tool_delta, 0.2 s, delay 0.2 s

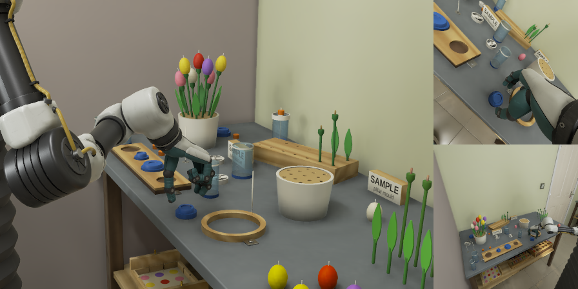R -57 470 1225, 0 100 0, 76 0 64, 57, tips 15 11 124, 24 83 125, 6 83 125, -10 40 66, -21 39 60. Base. Camera 523, 0 29 96, 100 -1 0

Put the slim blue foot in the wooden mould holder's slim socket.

R499500504500500501501t500500500i500500500m500500500r500500500l500500500 B500500500
